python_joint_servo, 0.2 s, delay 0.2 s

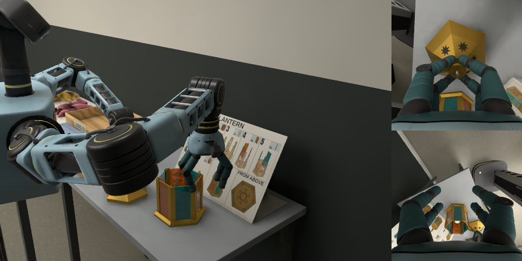R joints 127 66 -113 112 -73 95 54, 427 -291 271, 0 0 -100, -98 18 0, 55, tips 18 -36 131, 19 36 131, -19 36 131, -19 -36 131. L joints 104 57 -124 130 -99 68 109, 351 190 73, 0 -1 -100, 81 58 0, 4, tips 19 10 130, 19 -9 131, -19 -7 131, -19 10 130. Torso joints 698. Base. Camera 61 -1004 704, 40 84 -35, 90 -43 1
right.servo_j([2.209, 1.159, -1.971, 1.947, -1.278, 1.657, 0.936])
right.gripper.move(0.055)
right.move_thumb(0.018, -0.036, 0.131)
right.move_index(0.019, 0.036, 0.131)
right.move_middle(-0.019, 0.036, 0.131)
right.move_ring(-0.019, -0.036, 0.131)
left.servo_j([1.813, 0.986, -2.165, 2.276, -1.730, 1.181, 1.903])
left.gripper.move(0.004)
left.move_thumb(0.019, 0.010, 0.130)
left.move_index(0.019, -0.009, 0.131)
left.move_middle(-0.019, -0.007, 0.131)
left.move_ring(-0.019, 0.010, 0.130)
torso.move(0.698)
base.move(0.000, 0.000, 0.000)

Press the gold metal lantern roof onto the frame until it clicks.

right.servo_j([2.209, 1.160, -1.971, 1.948, -1.279, 1.657, 0.936])
right.gripper.move(0.056)
right.move_index(0.019, 0.037, 0.131)
left.servo_j([1.960, 1.030, -2.029, 2.319, -1.509, 1.343, 1.859])
left.gripper.move(0.000)
left.move_thumb(0.019, -0.007, 0.122)
left.move_index(0.019, 0.016, 0.116)
left.move_middle(-0.019, 0.017, 0.115)
left.move_ring(-0.019, -0.014, 0.117)
